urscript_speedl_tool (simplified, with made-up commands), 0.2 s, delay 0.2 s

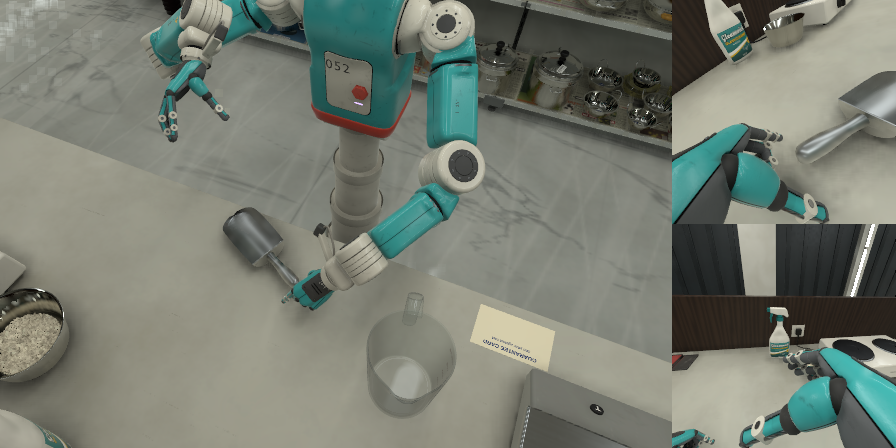R -192 475 524, 41 62 -67, -83 -5 -56, 63, tips 10 -8 81, 14 69 82, 3 70 83, -8 70 80, -19 69 68. L -56 740 414, -19 84 50, 77 -19 62, 47, tips 10 8 81, 10 -69 82, 4 -29 49, -7 -26 44, -14 -26 39. Camera 775, 0 80 59, 100 0 0

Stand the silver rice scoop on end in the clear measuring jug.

right: speedl(in_tool([0.000, -0.001, -0.001, 0.00, 0.00, 0.00]), a=5)
right: rq_move(0)
right: set_thumb([0.000, 0.000, 0.000])
right: set_index([0.000, 0.000, 0.000])
right: set_middle([0.000, 0.000, 0.000])
right: set_ring([0.000, 0.000, 0.000])
right: set_little([0.000, 0.000, 0.000])
left: speedl(in_tool([0.011, -0.003, 0.013, -0.04, 0.06, 0.01]), a=5)
left: rq_move(65)
left: set_thumb([0.000, 0.000, 0.000])
left: set_index([0.000, 0.000, 0.000])
left: set_middle([0.000, 0.000, 0.000])
left: set_ring([0.000, 0.000, 0.000])
left: set_little([0.000, 0.000, 0.000])
